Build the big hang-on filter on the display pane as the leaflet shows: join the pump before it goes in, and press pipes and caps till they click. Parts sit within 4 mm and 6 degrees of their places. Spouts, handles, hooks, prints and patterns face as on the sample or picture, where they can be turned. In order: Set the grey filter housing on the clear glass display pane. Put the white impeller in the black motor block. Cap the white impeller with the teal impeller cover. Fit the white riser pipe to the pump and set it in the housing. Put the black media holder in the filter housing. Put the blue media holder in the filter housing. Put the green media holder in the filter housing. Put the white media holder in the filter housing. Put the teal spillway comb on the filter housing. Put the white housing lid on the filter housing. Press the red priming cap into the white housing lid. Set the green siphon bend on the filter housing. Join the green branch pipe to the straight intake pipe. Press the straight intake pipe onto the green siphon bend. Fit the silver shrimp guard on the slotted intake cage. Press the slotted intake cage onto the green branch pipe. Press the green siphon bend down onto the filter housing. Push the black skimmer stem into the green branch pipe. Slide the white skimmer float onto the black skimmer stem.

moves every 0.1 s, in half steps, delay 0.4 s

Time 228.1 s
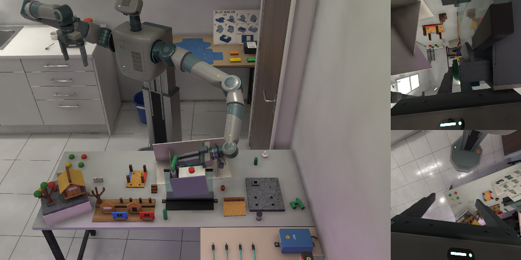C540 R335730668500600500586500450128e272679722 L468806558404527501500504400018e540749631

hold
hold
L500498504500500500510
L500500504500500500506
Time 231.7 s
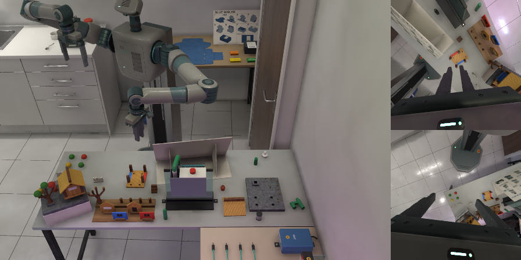C540 R336730668500600500586500450128e272678723 L421792585495600507451503413023e507735604

hold
hold
hold
hold
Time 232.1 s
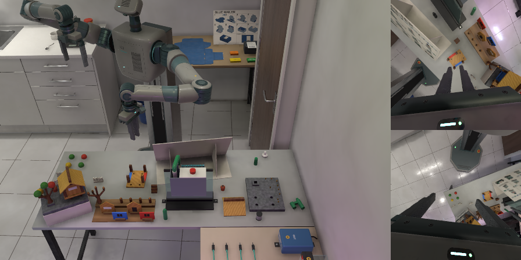C540 R336730668500600500586500450128e272678723 L416792586500600500450500413023e500734601

hold
L502498504
L502500504
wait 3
B500501501
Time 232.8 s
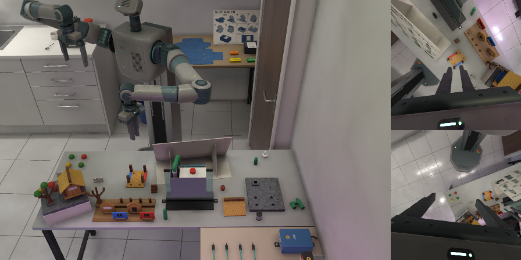C540 R336730668500600500586500450128e272678723 L416792586500600499450500413023e500734600

B503505508
B507514520
B512526535
B516536548
B519544559
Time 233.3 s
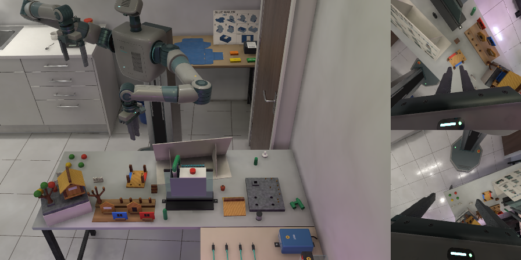C540 R336730668500600500587500450128e273678721 L417792586500600499450500413023e501734601

B521550568
B522554573
B523554574
B522552572
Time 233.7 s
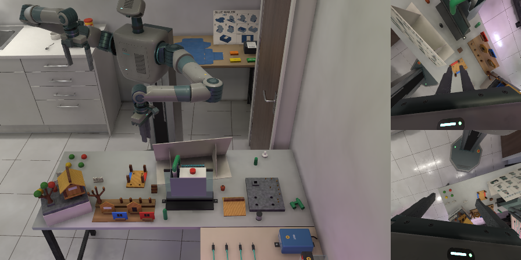C540 R348730653501600500591499458128e282678700 L437792579501600499459499409023e519734601

B520549567
B518543560
B516535549
B512526537
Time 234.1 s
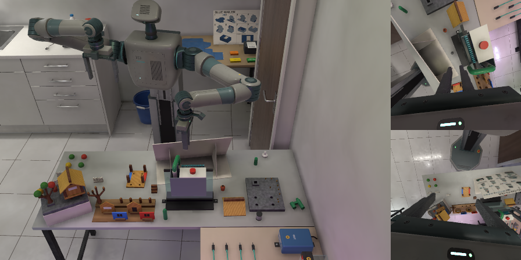C540 R391730618500600500598500481128e318678644 L494793568500600500482500402023e574734610

B507516522
hold
hold
hold
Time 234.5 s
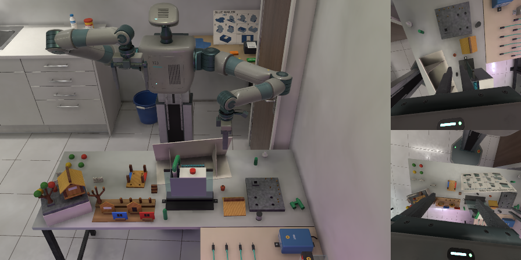C540 R423730602500600501600500496128e340678621 L532793568500600500497500400023e598734620

hold
hold
hold
hold
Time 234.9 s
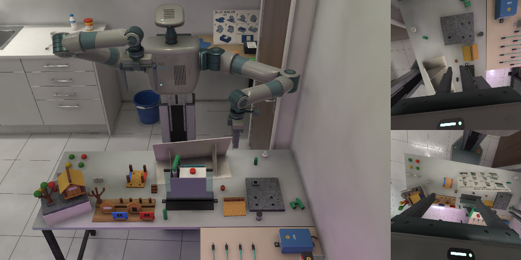C540 R429730599500600500600500500128e346678615 L540792570500600499501499400023e605734623

hold
hold
hold
hold
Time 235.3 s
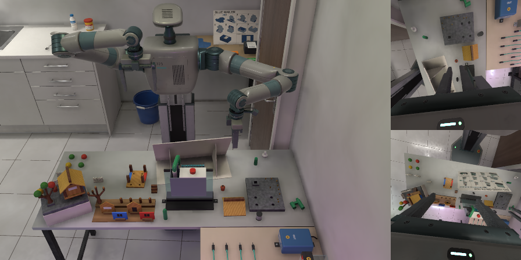C540 R430730599500600500600500500128e347678615 L540793569500600500501500400023e605734624

hold
L508508498500500498540
L520518492500498496540
L538536485500496494532
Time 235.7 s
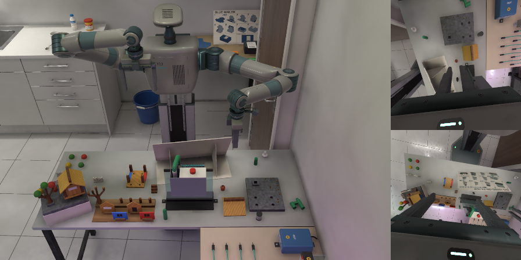C540 R429730599500600500600500500128e347678615 L540792569500600500501500400023e605734624

L557554475500494492500
L575572468502492488500
L589584462502490486500
L597592458502490484500
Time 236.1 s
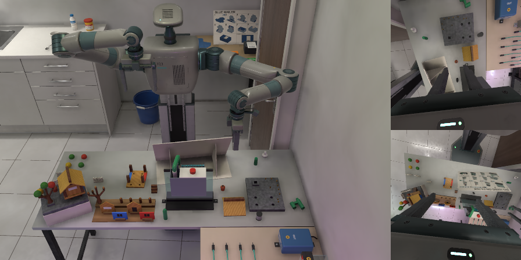C540 R429730599500600500600500500128e347678615 L541794569501600500501500400063e605734624

L599594458500490484500
L599594456500490484500
L599594458500490482500e490530490
L599594458500490482500e486530486
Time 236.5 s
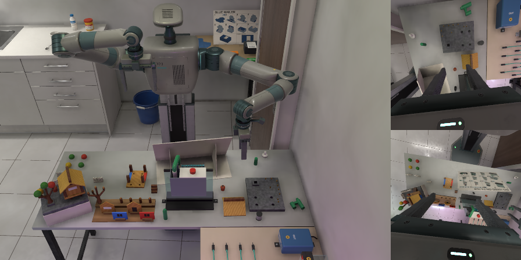C540 R429730599500600500600500500128e347678615 L552804564506600501505501400064e606739625

L599594456500490482500e480532480
L599594456500490484500e477536475
L599594456500490484500
L599594456500490484500
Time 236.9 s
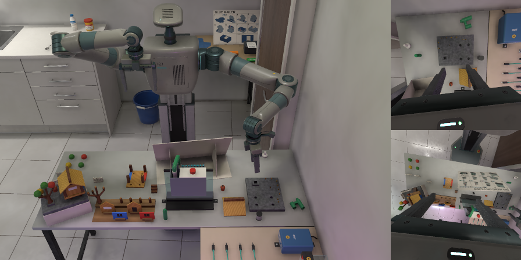C540 R429730599500600500600500500128e347678615 L568820557514599503511502401064e606744625

L597592456500490482500
L597592456500490482500
L593590458500490484500
L585584464498492486500
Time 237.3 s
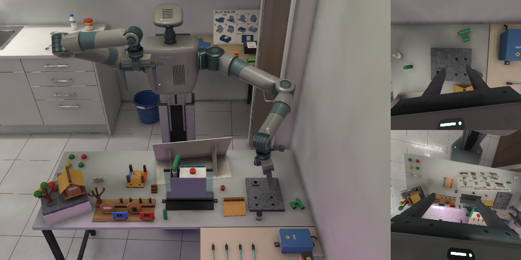C540 R429730599500600500600500500128e347678615 L586837549524597506517502402064e602751620

L571574472498494488500
L552558481498496490500
L534542489
L520526494498498496500
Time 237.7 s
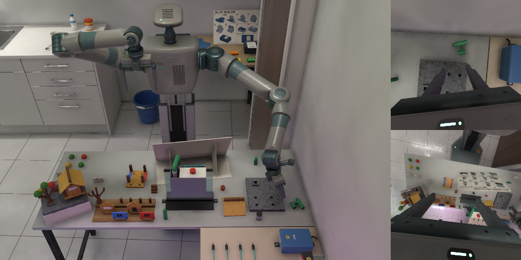C540 R429730599500600500600500500128e347678615 L600851543531595509523502403064e596757615

L508514498
hold
L500502502
hold
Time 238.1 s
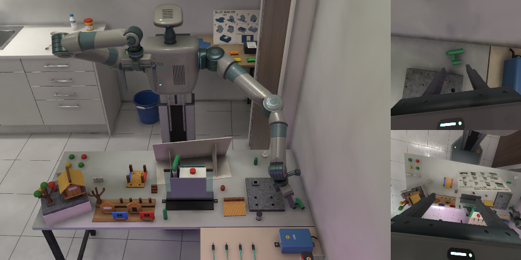C540 R429730599500600500600500500128e347678615 L610862539535593511526501403064e588765610

L498498502
hold
hold
hold
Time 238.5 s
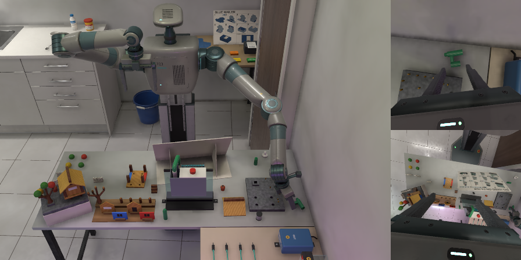C540 R429730599500600500600500500128e347678615 L612864538536593510526500403064e587766610

hold
hold
hold
L496494502
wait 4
L504506504
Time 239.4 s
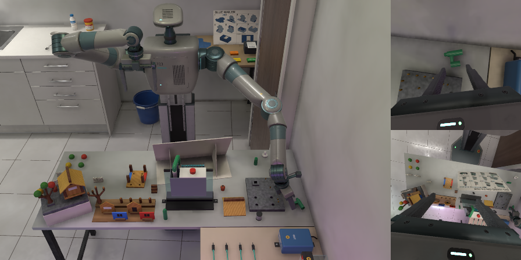C540 R429730599500600500600500500128e347678615 L611864538536593510526500403064e587766610

L510516506
L516530508500500498500
L520538508
L516534508
L512524506
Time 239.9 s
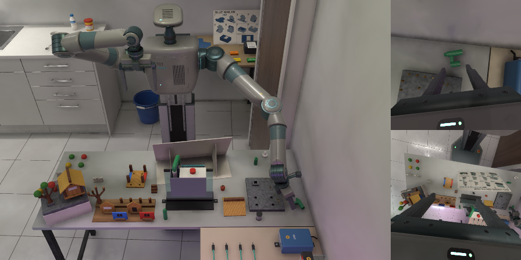C540 R429730599500600500600500500128e347678615 L612864538536593510526500403064e587766610

L506512504
hold
hold
hold
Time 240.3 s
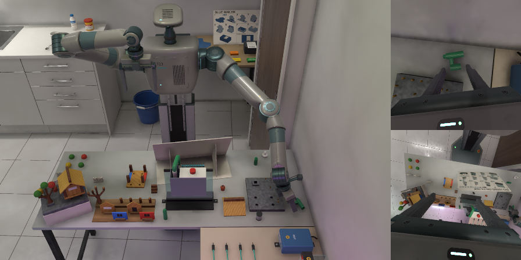C540 R429730599500600500600500500128e347678615 L615871539536593510526500404064e584770609

L498496502498500500460
L498496502498500500460
L498496504500500500460
L498496504500500500467
hold
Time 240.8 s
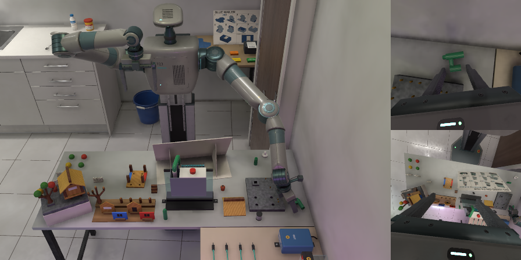C540 R429730599500600500600500500128e347678615 L615872539536593510526500403064e584771609

L498488502
L498476502
L498458502
L498446504
L500446504
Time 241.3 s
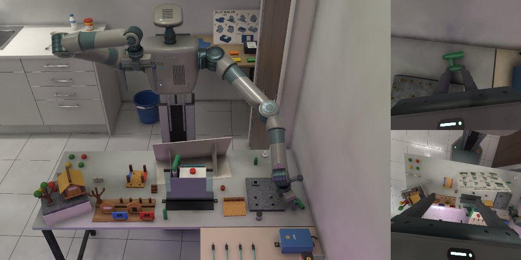C540 R429730599500600500600500500128e347678615 L615872539536593510526500404033e584771609

L498456504
hold
L498484502
hold
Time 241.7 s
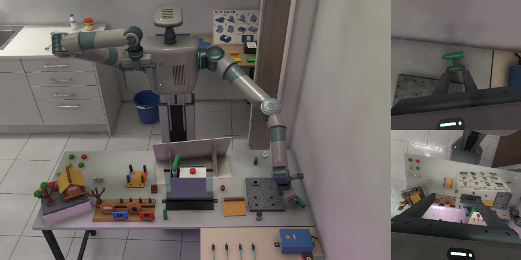C540 R429730599500600500600500500128e347678615 L615867539537593509526500403033e587768611

hold
hold
hold
hold
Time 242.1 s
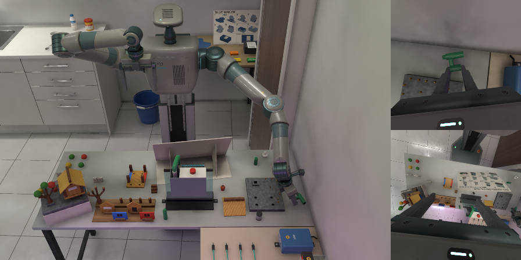C540 R429730599500600500600500500128e347678615 L615862539536593510526500403033e589765611

R504504498500504496460 L488486506500498504500
R512514492502506492460 L478474511502496508500
R526528481506514484460 L462452519504490516500
R541540471509520478460 L447432529507488524500
R555552459511526472460 L431410536509484532500
R563560454513528468484e495558464 L417398542511482538500
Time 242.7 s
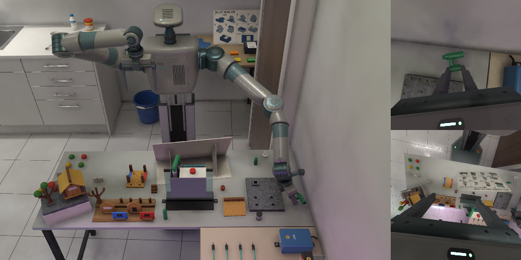C540 R430731599501600500600499499098e347679615 L615861540535593510527500404033e590764612

R569564450513530464500 L411388546511478540500
R571566448513532462500 L407384546511478542500e529454521
R571566448513534462500 L405380546511478542500e527456521
R571564448513534462500 L405378546511478544500
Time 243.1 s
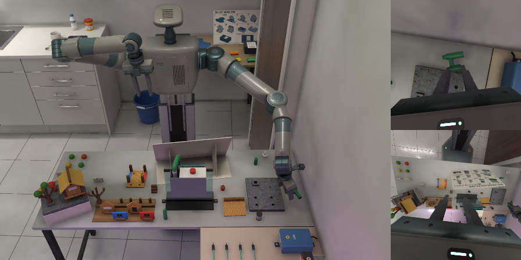C540 R436736595511599504599490490046e347684611 L608853543525596514532505405033e594760614

R571564446513534462500 L405378546513478544500
R571562446513532462500 L407378546513480544500
R571562444513532462500 L407378544513480542500
R569562442515534462500e499578474 L407378544511480542500
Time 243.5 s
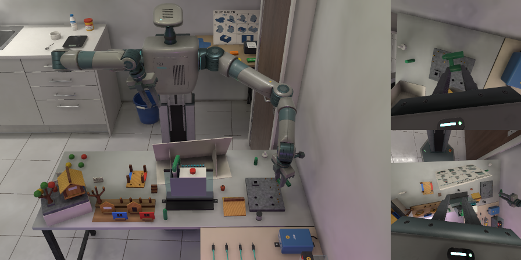C540 R447747586531595508592473472039e346694606 L594835549501598520540518410033e601752620

R569562442515534462500 L405376544511478544500
R569562442513534462500 L405376544511478544500
R569562444513534462500 L403380538513478544500
R569560442513534462500 L401390528513478544500
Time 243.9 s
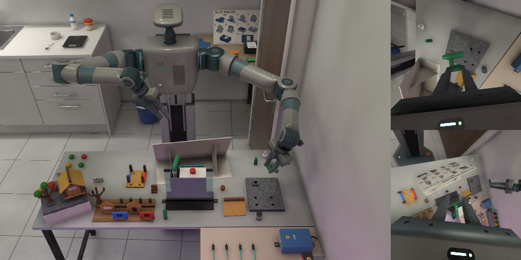C540 R459757577550586508578459454039e345706601 L580817556476594525544533417033e605747625

R567560442513534462500 L392408509511480544500
R568560440513534462500 L382430491511480544500
R565558442513532464500 L373452471511478544500
R563556446511530466500e533572479 L365468455511478542500
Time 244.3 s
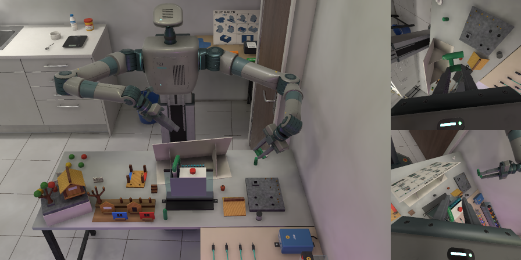C540 R471767567568574504559449437039e346718597 L565798563453584525544548424033e610744630

R559548455509524472500e536558481 L361480445511478542500
R551540465507518478500 L361484441511478542500
R539526479504512486500 L361486439511478542500
R526518491 L363486441509478542500
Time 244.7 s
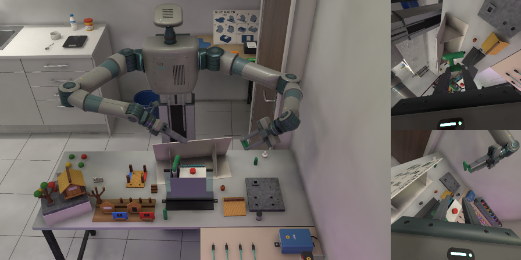C540 R482777557581559495535446424039e349732593 L547786562432569524539562432033e609746630

R514506496 L371486443509478540500
L385488449507480536500
L411490460505484528500
L435492470504488520500
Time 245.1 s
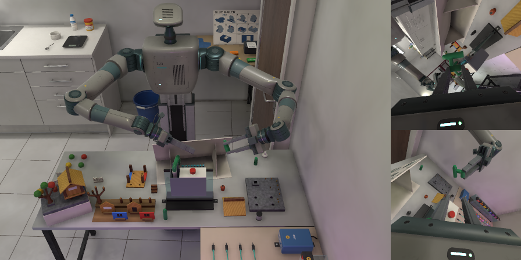C540 R491785551587548489519446418039e354740591 L525783553415550519531575441033e604752623

L462494483
hold
R498498504
hold
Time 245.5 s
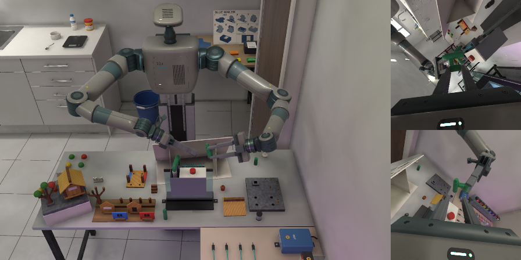C540 R493786550587547487517446418039e355740590 L507781544405531511520582447033e597760618

hold
hold
hold
hold
